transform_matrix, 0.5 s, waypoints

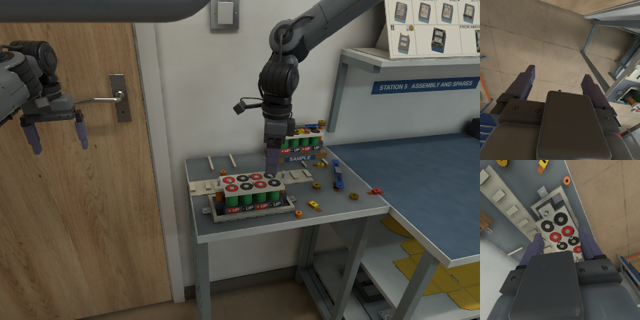R 255 -352 144, 0 1 -100, -92 39 0, 69. L 419 146 174, 0 0 -100, 0 -100 0, 94. Base. Camera -325 -77 507, 83 -27 -49, -30 -95 2
right matrix: -0.387 -0.922 0.004 0.255 -0.922 0.387 0.007 -0.352 -0.008 -0.001 -1.000 0.144; gripper: 0.069
left matrix: 1.000 0.000 0.000 0.419 0.000 -1.000 -0.001 0.146 0.000 0.001 -1.000 0.174; gripper: 0.094
base: 0.000 0.000 0.000

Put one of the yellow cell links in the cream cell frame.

right matrix: -0.854 -0.521 0.000 0.228 -0.521 0.854 0.002 -0.438 -0.001 0.002 -1.000 0.094; gripper: 0.028
left matrix: 1.000 0.000 0.000 0.418 0.000 -1.000 0.000 0.145 0.000 0.000 -1.000 0.174
